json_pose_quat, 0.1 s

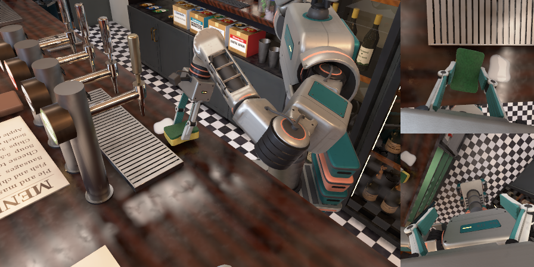R 342 19 351, 0 0 -100, 0 -100 0, 144. L 470 399 50, 28 19 -94, 54 -84 0, 55. Camera 338 1171 649, 8 -78 -62, -100 -10 0
{"right": {"position": [0.342, 0.019, 0.351], "rotation": [0.001, -1.000, 0.001, 0.000], "gripper": 0.144}, "left": {"position": [0.470, 0.399, 0.050], "rotation": [0.049, -0.945, -0.279, -0.164], "gripper": 0.055}}

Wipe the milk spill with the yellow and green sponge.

{"left": {"rotation": [0.049, -0.945, -0.279, -0.163], "gripper": 0.054}}
